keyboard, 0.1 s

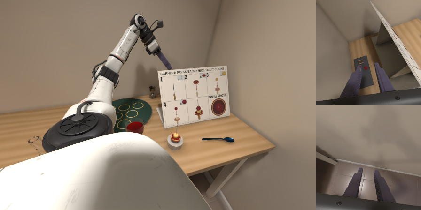R 506 225 -181, 39 91 12, 30 0 -95, 34. L 65 164 657, 61 77 15, 10 12 -99, 37. Base. Head 63 34. Camera 423, 0 56 83, 100 0 0

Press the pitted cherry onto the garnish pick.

L> d5 f22 w9 k1 q2 j1
